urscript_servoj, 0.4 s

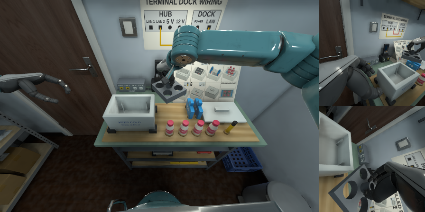R joints 110 26 -94 103 61 -73 42, 553 -67 245, 21 -27 -94, 83 56 3, 22, tips 16 28 123, 21 65 125, 4 65 125. L joints 33 65 -1 93 -73 78 -166, 472 358 256, -13 -69 -71, -98 19 0, 46, tips 15 -16 124, 21 -77 125, 4 -77 125. Torso joints 319. Base. Head -3 47. Camera 144 -4 525, 68 -4 -73, -5 -100 0
servoj([1.9112, 0.4580, -1.6411, 1.7930, 1.0702, -1.2750, 0.7284]) # right
rq_move(197) # right
set_thumb([0.016, 0.028, 0.123]) # right
set_index([0.021, 0.065, 0.125]) # right
set_middle([0.004, 0.065, 0.125]) # right
servoj([0.5720, 1.1375, -0.0096, 1.6313, -1.2660, 1.3553, -2.8953]) # left
rq_move(133) # left
set_thumb([0.015, -0.016, 0.124]) # left
set_index([0.021, -0.077, 0.125]) # left
set_middle([0.004, -0.077, 0.125]) # left
set_torso([0.319])
set_base([0.000, 0.000, 0.0000])
set_head([-0.0519, 0.8196])

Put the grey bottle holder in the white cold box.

servoj([1.9825, 0.3828, -1.5698, 1.7264, 1.2390, -1.1868, 0.4421]) # right
rq_move(236) # right
set_thumb([0.016, 0.039, 0.120]) # right
set_index([0.021, 0.058, 0.123]) # right
set_middle([0.004, 0.061, 0.123]) # right
servoj([0.5701, 1.1356, -0.0111, 1.6292, -1.2677, 1.3540, -2.8982]) # left
set_torso([0.321])
set_base([0.000, 0.000, 0.0001])
set_head([-0.0531, 0.8198])
